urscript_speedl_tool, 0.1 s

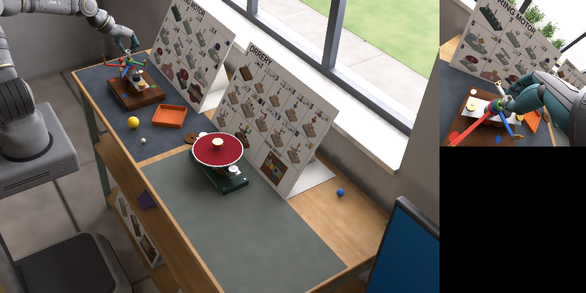R -321 874 1489, 1 99 11, 99 -2 14, 13, tips 12 27 105, 21 52 106, 5 54 105. Base. Camera 1043, 0 66 75, 100 0 0

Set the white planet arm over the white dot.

speedl(in_tool([0.004, -0.001, 0.015, 0.00, -0.01, -0.09]), a=5)
rq_move(253)
set_thumb([0.000, 0.000, 0.000])
set_index([0.000, 0.000, 0.000])
set_middle([0.000, 0.000, 0.000])
set_base([0.000, 0.000, 0.00])
